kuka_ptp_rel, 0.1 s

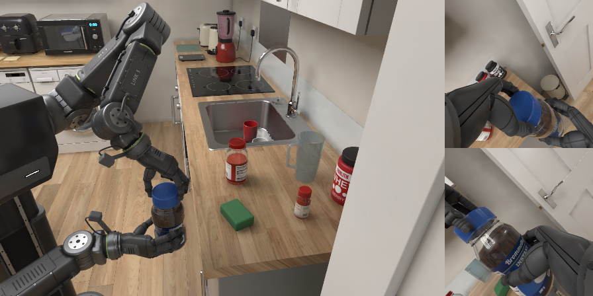R joints 41 15 -82 104 139 36 -8, 440 196 127, 9 100 0, 100 -9 0, 64, tips 14 1 105, 17 77 106, 3 78 105, -11 80 102, -24 78 91. L joints -33 142 40 133 80 -71 117, 441 199 223, 0 0 -100, -84 -54 0, 57, tips 13 -5 105, 20 -75 106, 5 -75 105, -8 -36 47, -18 -35 43. Torso joints 791. Camera 875 -180 680, -50 70 -51, 81 58 0

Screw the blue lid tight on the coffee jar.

R: PTP_REL {A1 1.18, A2 0.72, A3 0.40, A4 -1.46, A5 -0.05, A6 -6.02, A7 1.62}
R: GRIP(48.8)
L: PTP_REL {A1 1.13, A2 -4.61, A3 -1.59, A4 0.29, A5 -1.20, A6 5.61, A7 -12.11}
L: GRIP(42.6)
